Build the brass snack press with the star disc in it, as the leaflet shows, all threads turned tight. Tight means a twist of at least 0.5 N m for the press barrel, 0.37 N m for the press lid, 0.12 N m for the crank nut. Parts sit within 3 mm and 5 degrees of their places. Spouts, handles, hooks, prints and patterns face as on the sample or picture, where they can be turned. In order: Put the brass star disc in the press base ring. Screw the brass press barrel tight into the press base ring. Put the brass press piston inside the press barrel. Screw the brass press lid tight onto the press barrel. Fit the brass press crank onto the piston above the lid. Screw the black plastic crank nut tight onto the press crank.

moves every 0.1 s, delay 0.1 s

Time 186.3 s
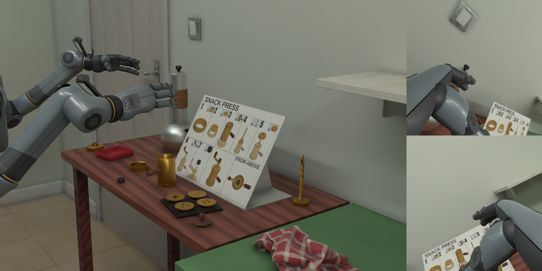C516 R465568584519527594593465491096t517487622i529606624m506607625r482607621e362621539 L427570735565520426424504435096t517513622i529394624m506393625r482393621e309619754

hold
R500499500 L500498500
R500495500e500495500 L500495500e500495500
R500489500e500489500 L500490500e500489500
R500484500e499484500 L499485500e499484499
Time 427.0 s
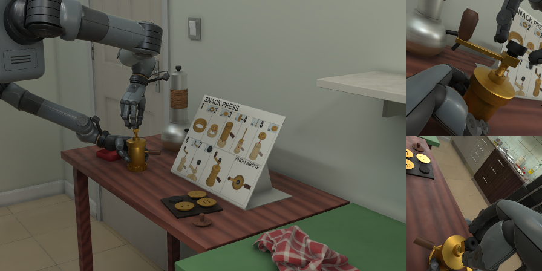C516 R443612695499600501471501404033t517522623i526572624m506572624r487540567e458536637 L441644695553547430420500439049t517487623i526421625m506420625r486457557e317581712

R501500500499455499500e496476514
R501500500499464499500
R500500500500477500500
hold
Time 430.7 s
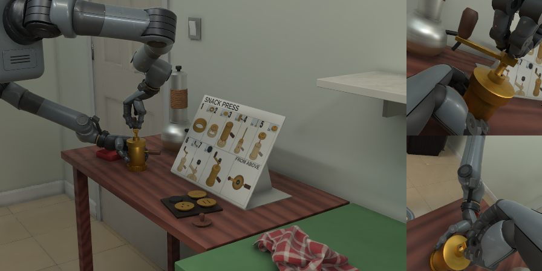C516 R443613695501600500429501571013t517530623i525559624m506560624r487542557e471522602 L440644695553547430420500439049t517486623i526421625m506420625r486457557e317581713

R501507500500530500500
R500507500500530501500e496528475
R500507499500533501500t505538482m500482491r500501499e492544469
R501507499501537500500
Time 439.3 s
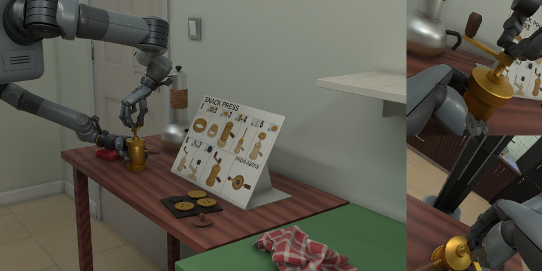C516 R443613694501600500406501467009t503533621i524553622m506563624r487542557e464531626 L440644695553547429420500440049t516486623i526421625m506420625r486457557e316581713

R500508502500520501500
R500508502500514500500
R501508501500509500500 Lt506458486i499523495m499524492
R501508501
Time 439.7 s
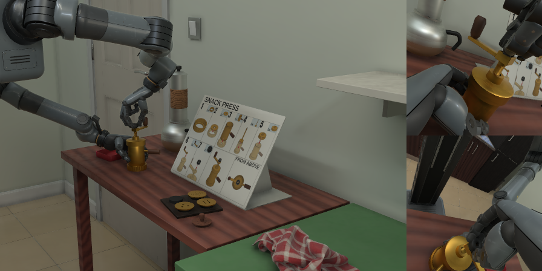C516 R442613695501600501400501496008t502533621i524552622m506563624r487542557e467531619 L440644695553547429420499440049t516486623i526421625m506420625r486457557e317581713

hold
hold
R501506500
R502504500
R502502500
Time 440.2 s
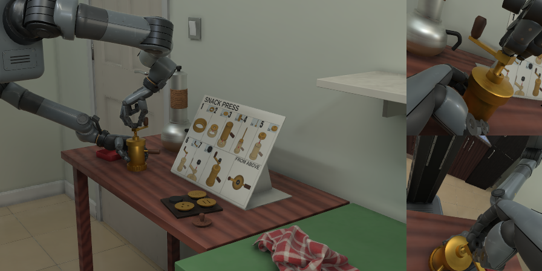C516 R442613694500600501400500499008t502533621i524551622m506563624r487542557e467531618 L440644695553547429420499440049t517486623i526421625m506420625r486457557e317581713

R501500500
R501500500t518537483r500501500
hold
hold
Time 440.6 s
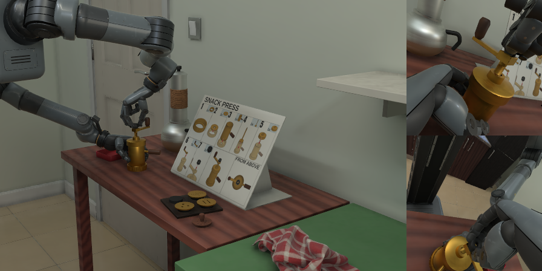C516 R443613694500600501400500499009t503532621i524552622m506563624r487542557e467531617 L440644695553547429420499440049t517487623i526421625m506420625r486457557e317581712

R500500500500510500500
R499500500500521500500
R498500499500532500500e506492475
R497500499500539500500
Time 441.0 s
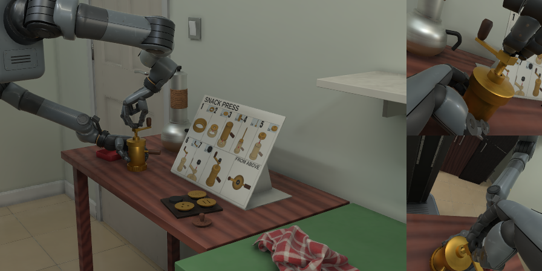C516 R443613694500600500401500514009t502532621i524552622m506563624r486543557e468530613 L441644695553547429420500440049t517487623i526421625m506420625r486457557e317581712

R497500499500536500500
R498500499501528500500e503488481
R498500500501520500500
R499500500500514500500
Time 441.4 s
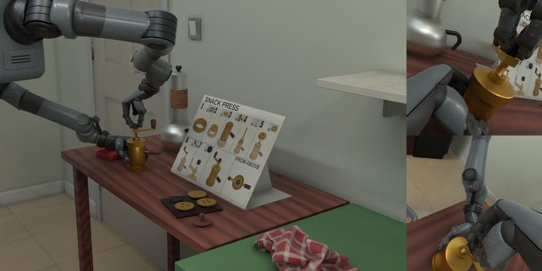C516 R442613694501600500420500560009t502533621i524552622m506563624r486543557e470525603 L441644695553547430420500439049t517487623i526421625m506421625r486457557e317581712

R499500500500508500500
hold
hold
R500499500t513528490i499489495m500484493
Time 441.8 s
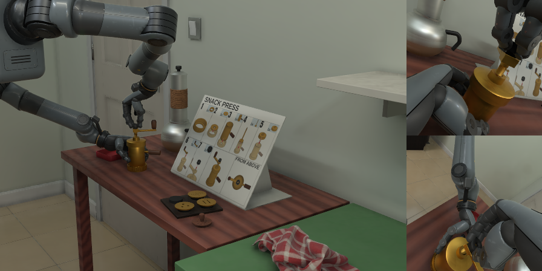C516 R442613694501600501429500570009t502533621i524552622m506563624r486543557e470524601 L441644695553547430420500439049t517487623i526421625m506421624r486457557e317581712

Rt505510498i500496499m500494498
Rt500499500i500501500m500501500
R500499500500498500500t500499500
R501499500500488500500t501499500i500502500m500502500
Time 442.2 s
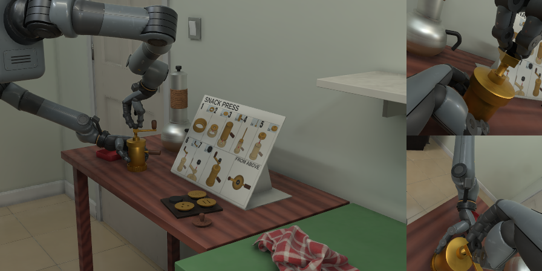C516 R442613694501600501429500570011t501531621i524553623m506564624r486543557e470524601 L441644695553547430420500439049t517487623i526421625m506421624r486457557e317581712

R502499500500476499500t501499500i500502500m500502500
R502500500499463499500t503495500i501508500m500505500r500499501
R502500500499454500500t508491501i501515501m500510500r500499505e494514536
R502499501499449501500t512492502i501514501m500507500r500498506
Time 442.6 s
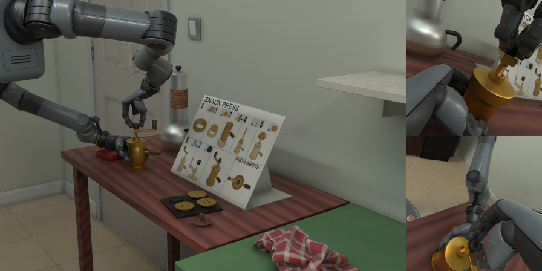C516 R443613693502600501410501543018t503528621i525558623m506567625r486543557e470527606 L441644695553547430420500439049t517487623i526421625m506421624r486457557e317581712

R502499501500448500500t510497502i501508501m500502500r500498506e489508545
R502500501499448500500t506500501m500498500r500499505 Le499502499
R502500501499448499500 Li499522495m499522493
R501500502499448499500t502501500r500500502
